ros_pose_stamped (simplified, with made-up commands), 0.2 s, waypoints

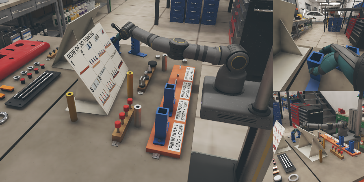R 730 -229 977, 70 -7 -71, -10 -99 0, 46, tips 13 9 105, 18 68 105, 3 69 106. Base. Camera 218 1090 1521, 23 -81 -54, -96 -27 0
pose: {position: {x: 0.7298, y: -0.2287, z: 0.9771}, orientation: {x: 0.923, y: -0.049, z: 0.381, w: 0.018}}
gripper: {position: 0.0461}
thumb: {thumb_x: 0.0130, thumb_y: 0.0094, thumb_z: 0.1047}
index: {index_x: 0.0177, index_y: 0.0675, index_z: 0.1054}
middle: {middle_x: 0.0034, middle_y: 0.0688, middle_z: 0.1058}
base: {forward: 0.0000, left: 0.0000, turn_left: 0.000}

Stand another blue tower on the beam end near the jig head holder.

pose: {position: {x: 0.7302, y: -0.2294, z: 0.9705}, orientation: {x: 0.923, y: -0.049, z: 0.381, w: 0.018}}
gripper: {position: 0.0217}
thumb: {thumb_x: 0.0130, thumb_y: 0.0194, thumb_z: 0.1047}
index: {index_x: 0.0177, index_y: 0.0555, index_z: 0.1054}
middle: {middle_x: 0.0034, middle_y: 0.0558, middle_z: 0.1058}
